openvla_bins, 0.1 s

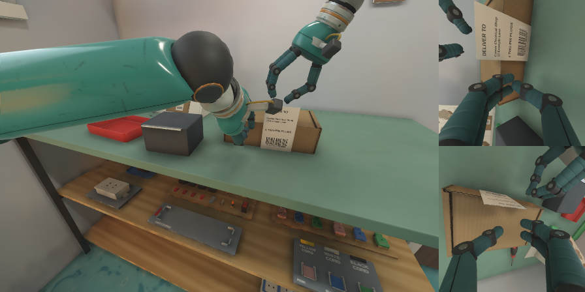R 151 -127 422, -40 71 58, -91 -33 -23, 28, tips 0 -23 145, 12 22 147, -12 22 147. L 62 -46 409, 35 17 92, -15 98 -13, 0, tips 0 8 143, 12 -4 146, -12 -4 146. Base. Head -7 28. Camera 222, 0 -88 -47

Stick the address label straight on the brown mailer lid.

130 127 125 135 117 121 58 128 128 128 128 128 128 128 128 128 125 119 131 117 136 128 0 128 127 128 128 128 128 128 128 128 128 128 128 128 128
